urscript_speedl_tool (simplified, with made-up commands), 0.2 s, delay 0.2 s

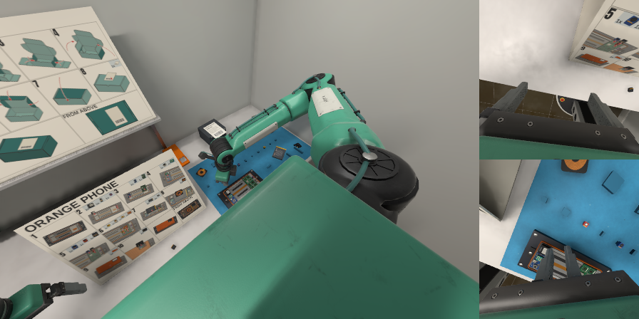R -57 625 346, 0 100 -1, 18 0 98, 20. L -456 534 -63, 0 100 0, 73 0 68, 110. Base. Head -42 53. Camera 688, 0 80 60, 100 0 0

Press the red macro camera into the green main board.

right: speedl(in_tool([0.018, 0.096, -0.001, -0.03, -0.02, -1.32]), a=5)
right: rq_move(211)
left: speedl(in_tool([0.000, 0.000, 0.000, 0.00, 0.00, 0.00]), a=5)
left: rq_move(0)
set_base([0.000, 0.000, 0.00])
set_head([0.00, 0.00])
